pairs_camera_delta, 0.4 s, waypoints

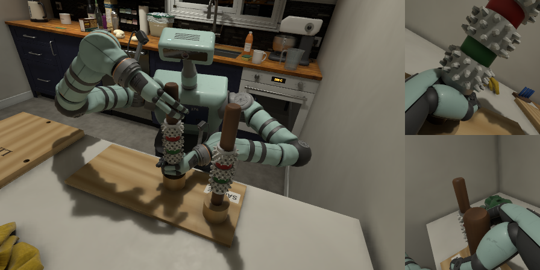R -53 -67 500, 70 38 60, 34 56 -75, 48, tips 13 9 105, 18 69 106, 3 70 105. L -126 80 602, -99 3 11, 8 -54 84, 0, tips 19 -52 89, 19 -33 64, 5 -27 62. Base. Camera 1360, 8 -84 -54

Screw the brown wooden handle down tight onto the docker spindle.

R: position x=+20 y=-4 z=+19 rotation rx=+7.6 ry=-4.2 rz=-19.3 grip=+1 thumb thumb_x=+0 thumb_y=-1 thumb_z=+0 index index_x=+0 index_y=+0 index_z=+0 middle middle_x=+0 middle_y=+0 middle_z=+0 | L: position x=+1 y=+0 z=+0 rotation rx=-0.1 ry=+0.4 rz=-0.1 thumb thumb_x=+3 thumb_y=-18 thumb_z=-17 index index_x=-1 index_y=+3 index_z=-2 middle middle_x=+0 middle_y=-1 middle_z=-2 | base forward=+0 left=+0 turn_left=+0.0
